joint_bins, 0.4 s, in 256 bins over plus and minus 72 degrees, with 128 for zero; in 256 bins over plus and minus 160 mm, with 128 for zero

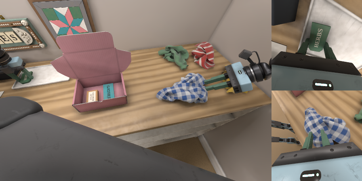R joints 105 49 -78 83 123 -70 -69, 564 -194 108, -5 71 -70, 100 8 0, 27. L joints 111 81 -100 50 99 -77 9, 378 765 18, -1 1 -100, 67 -75 -1, 49. Torso joints 393. Base. Head 18 54. Camera 188 23 467, 56 18 -81, 31 -95 0

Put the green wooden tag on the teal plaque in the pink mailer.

128 128 128 128 128 128 128 62 137 136 134 143 118 117 137 108 128 128 128 128 128 128
